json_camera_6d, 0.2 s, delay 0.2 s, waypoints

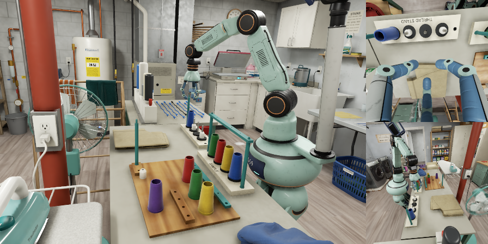R 45 -144 1383, -5 95 30, -30 27 -91, 39, tips 0 -27 146, 24 13 146, -24 14 146. Base. Camera 525, 5 -95 -29
{"arm": {"position": [0.045, -0.144, 1.383], "rotation": [0.952, 0.139, -0.274, -0.303, 0.268, -0.914], "gripper": 0.039, "thumb": [0.000, -0.027, 0.146], "index": [0.024, 0.013, 0.146], "middle": [-0.024, 0.014, 0.146]}, "base": [0.000, 0.000, 0.000]}

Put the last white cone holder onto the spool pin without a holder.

{"arm": {"position": [0.028, -0.089, 1.297], "rotation": [0.964, 0.125, -0.236, -0.262, 0.269, -0.927], "gripper": 0.038, "thumb": [0.000, -0.027, 0.146], "index": [0.024, 0.013, 0.146], "middle": [-0.024, 0.014, 0.146]}, "base": [0.000, 0.000, 0.000]}
